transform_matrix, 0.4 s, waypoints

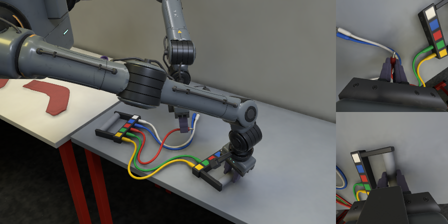R 598 -77 822, -9 29 -95, 68 -68 -27, 27. L 437 98 872, 7 0 -100, 5 -100 0, 12. Base. Camera 496 -876 1589, -10 83 -55, 100 9 -4
right matrix: 0.727 0.682 -0.086 0.598 0.673 -0.682 0.287 -0.077 0.137 -0.266 -0.954 0.822; gripper: 0.027
left matrix: 0.996 0.053 0.073 0.437 0.053 -0.999 0.002 0.098 0.073 0.002 -0.997 0.872; gripper: 0.012
base: 0.000 0.000 0.000

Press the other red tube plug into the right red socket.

right matrix: 0.728 0.679 -0.090 0.598 0.672 -0.682 0.289 -0.077 0.135 -0.271 -0.953 0.823; gripper: 0.000
left matrix: 0.829 -0.557 0.058 0.471 -0.555 -0.831 -0.038 0.051 0.069 0.000 -0.998 0.862; gripper: 0.000
